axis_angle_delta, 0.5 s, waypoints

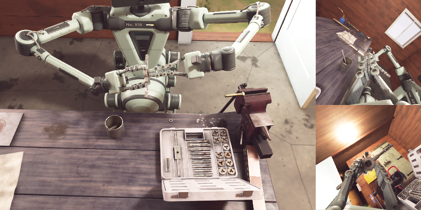R 552 42 257, 29 77 57, 69 24 -68, 41. L 556 82 278, 6 -97 -22, -64 -21 74, 0. Camera 1199 111 903, -63 -1 -78, -3 100 0

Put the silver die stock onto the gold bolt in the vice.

right position: -0.4 6.6 -2.8; rotation: -0.90 -0.02 0.43 6.8; gripper: 3.1
left position: -1.3 11.2 0.2; rotation: 0.62 -0.77 -0.12 13.6; gripper: 4.0
